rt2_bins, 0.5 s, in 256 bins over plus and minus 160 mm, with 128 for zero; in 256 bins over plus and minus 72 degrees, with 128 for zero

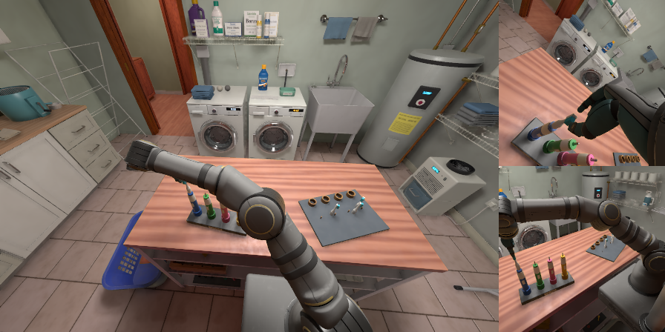R 415 446 278, 0 0 -100, 99 -14 0, 13, tips 12 22 104, 13 57 105, 6 36 60. Base. Camera 22 167 723, 73 6 -68, 9 -100 0

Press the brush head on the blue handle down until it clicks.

0 128 127 128 128 128 128 215 128 128 128 128 128 128 128 128 129 128 128 128
